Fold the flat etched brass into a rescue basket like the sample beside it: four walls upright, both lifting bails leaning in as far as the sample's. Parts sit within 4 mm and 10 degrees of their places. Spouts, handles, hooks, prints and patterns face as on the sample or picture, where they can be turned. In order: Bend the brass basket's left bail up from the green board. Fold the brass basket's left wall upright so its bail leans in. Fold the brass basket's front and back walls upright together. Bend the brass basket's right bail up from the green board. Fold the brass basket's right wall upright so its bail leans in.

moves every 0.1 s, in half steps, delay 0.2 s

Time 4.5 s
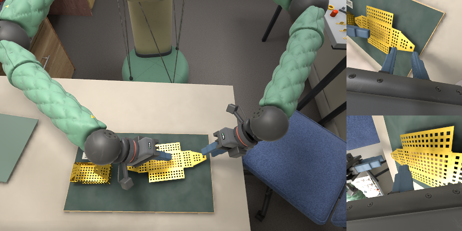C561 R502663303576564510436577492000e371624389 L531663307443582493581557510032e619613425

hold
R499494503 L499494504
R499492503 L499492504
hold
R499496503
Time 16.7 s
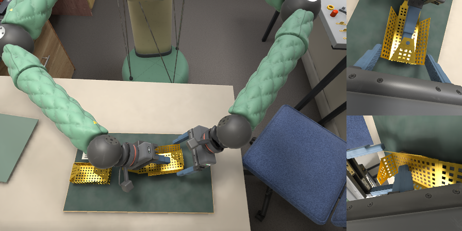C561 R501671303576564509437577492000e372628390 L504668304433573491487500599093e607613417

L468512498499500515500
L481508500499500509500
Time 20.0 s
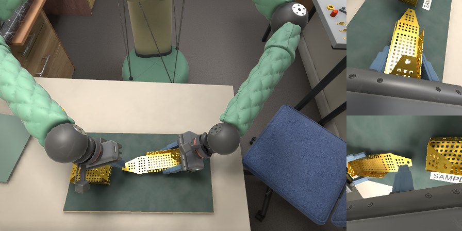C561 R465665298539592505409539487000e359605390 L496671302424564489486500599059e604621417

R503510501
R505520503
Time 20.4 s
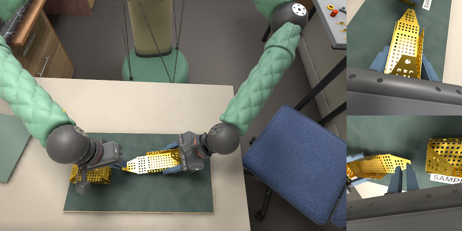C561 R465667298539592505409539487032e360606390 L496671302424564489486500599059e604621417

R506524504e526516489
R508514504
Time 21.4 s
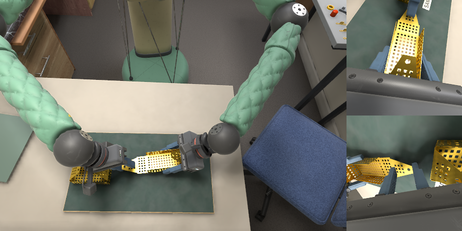C561 R469670298546588506412547488034e360609391 L497671302424564489486500599059e604621417

R527458506506500467500
R532466507505500469500
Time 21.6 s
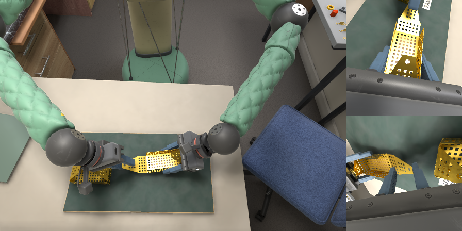C561 R470665298556583508418556489034e358612392 L497671302424564489486500599059e604621417

R531472505502500474500
R518496505501500483500
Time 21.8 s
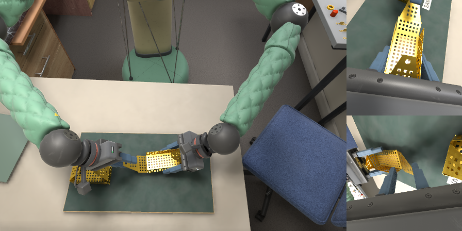C561 R473661299565576509425565490034e357615393 L497671302424564489486500599059e604621417

R503518503501500491500
R496524501
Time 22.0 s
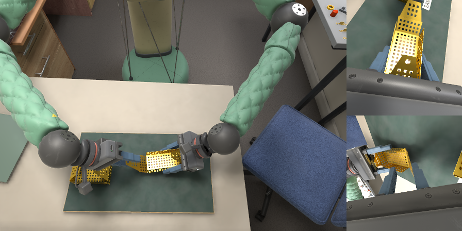C561 R476661299570571509430570490034e357618393 L497671302424564489486500599059e604621417

R496514501
R499506503
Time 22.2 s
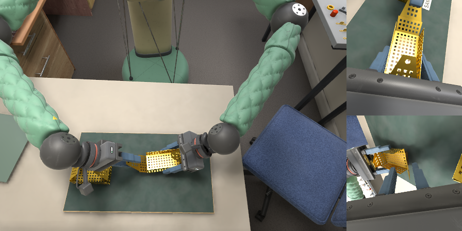C561 R475664299571570510431572490034e357620394 L496671302424564489486500599059e604621417

hold
hold
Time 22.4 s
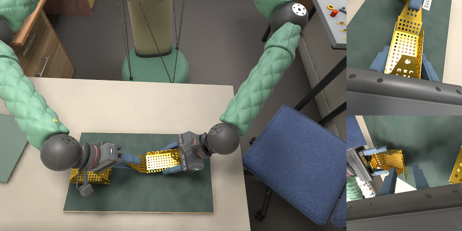C561 R475665299571570510431572491034e357620394 L496671302424564489486500599059e604621417

hold
R503496501499500498466
hold
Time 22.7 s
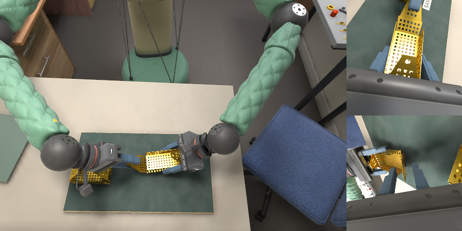C561 R475665299571570510431572490034e357620394 L496671302424564489486500599059e604621417

R501498502499498503500
R503496501499498511500
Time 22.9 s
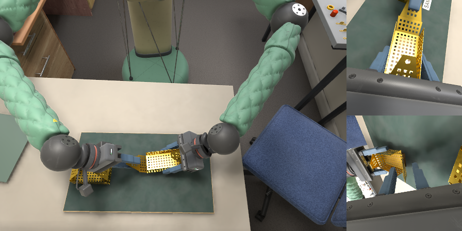C561 R475665299572569510431572490015e357621394 L496671302424564489486500599059e604621417

R505494503498500520500e529470480
R506494504497500528500
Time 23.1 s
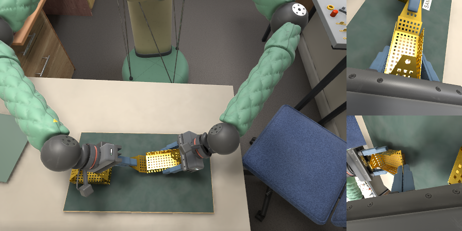C561 R475665299569572510429570490000e358620393 L496671302424564489486500599059e604621417

R506494504494500533500
R506494504495500535500
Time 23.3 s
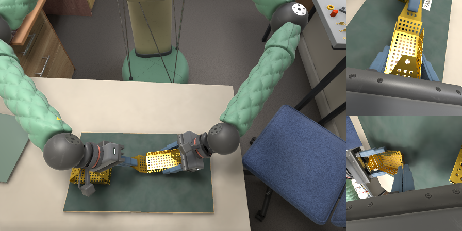C561 R475665299562578509423563489000e359614392 L497671302424564489486500599059e604621417

R505496503495500537500
R505494503495498537500
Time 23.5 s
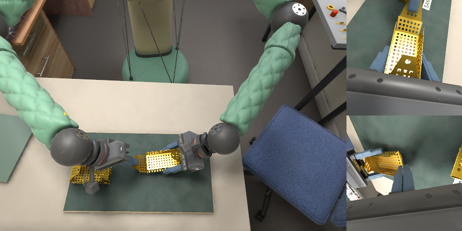C561 R476664299552585507416552488000e362609390 L497671302424564489486500599059e604621417

R505496503495498537500
R508496504495500537500
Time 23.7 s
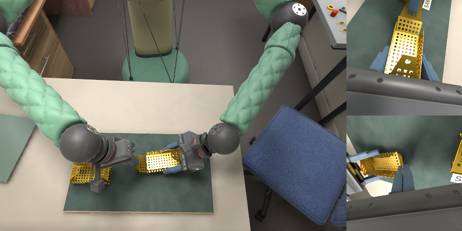C561 R476664299540592505409540487000e365604387 L497671302424564489486500599059e604621417

R508496504495500537500
R506496504495500535500
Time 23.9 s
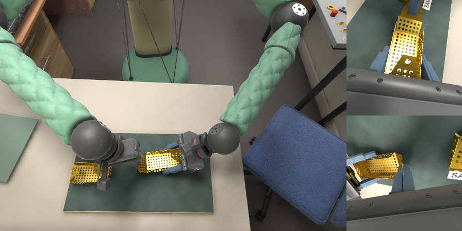C561 R476664299527596504405527487000e370599385 L497671302424564489486500599059e604621417

R505496503496500533500
R505496503496500527500
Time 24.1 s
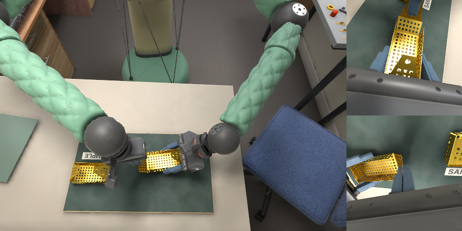C561 R477664299513599502402513486000e375595383 L497671302424564489486500599059e604621417

R503496503498498520500
R501496502499500511500
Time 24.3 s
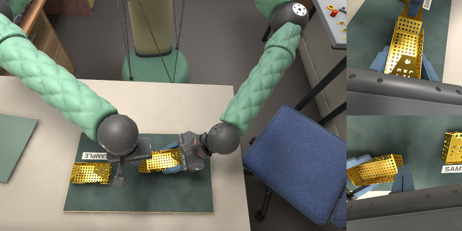C561 R477664299503600500401503486000e380592382 L497671302424564489486500599059e604621417

R501498502499500504500
hold
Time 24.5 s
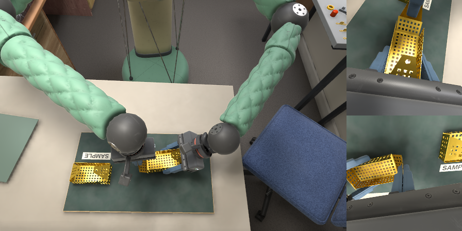C561 R478664299498600500401498486000e382591381 L497671302424564489486500599059e604621417

hold
R501498502500500500540
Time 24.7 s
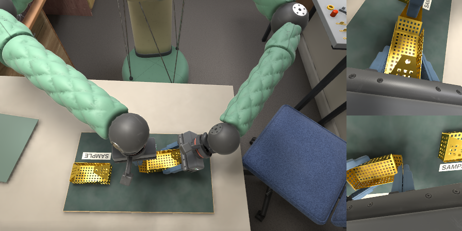C561 R478664299498600500401498486000e382591381 L497671302424564489486500599059e604621417

R501498502500500500540
R501498502500500500540
R499496503500500500540
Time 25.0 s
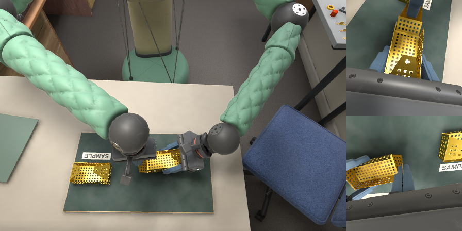C561 R478664299498600499401498486002e382591381 L497671302424564489486500599059e604621417

R499496503500500500526
hold
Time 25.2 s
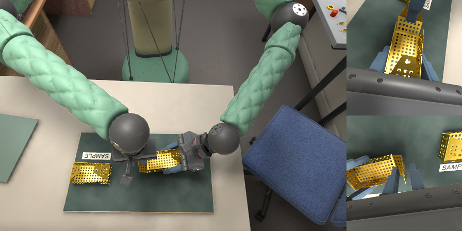C561 R478664299498600500401498486045e382591381 L497671302424564489486500599059e604621417

hold
hold
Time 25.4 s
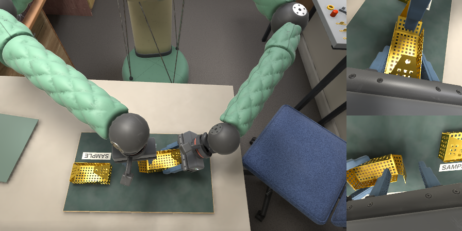C561 R478664299498600500401498486060e382591381 L497671302424564489486500599059e604621417

R505498503501500491500
R514500504504500473500
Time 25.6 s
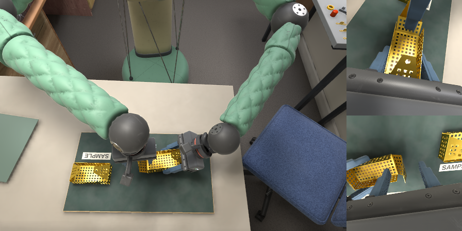C561 R478664299498600500401498486060e382591381 L497671302424564489486500599059e604621417

R523506507506500454500e471554509
R532510509508500441500
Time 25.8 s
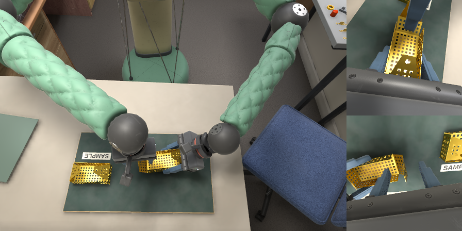C561 R479664299506600501401506486060e380593382 L497671302424564489486500599059e604621417

R530502507508500439500
R521486506508500447500
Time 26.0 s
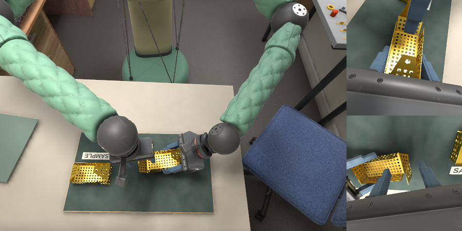C561 R482665300526596504405527486060e374599384 L497671302424564489486500599059e604621417

R516474505505500458500
R516476505503500472500
